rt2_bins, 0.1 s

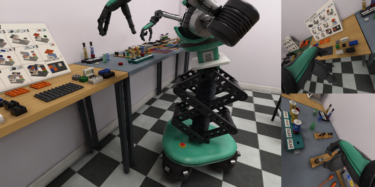R 454 -311 928, 0 0 -100, 88 48 0, 32, tips 15 23 125, 24 70 125, 6 70 125, -9 41 66, -21 39 60. L 361 432 1021, -1 -1 -100, -98 -19 1, 96, tips 15 12 123, 21 -106 124, 4 -106 125, -13 -107 122, -28 -104 102. Base. Camera 90 1010 1042, 28 -87 -41, -95 -30 -3

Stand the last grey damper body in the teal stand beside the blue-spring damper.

0 128 128 116 128 128 128 171 128 128 128 128 128 128 128 128 128 128 128 128 128 128 128 128 128 128 128 128 128 0 128 128 128 128 128 128 128 128 128 128 128 128 128 128 128 128 128 128
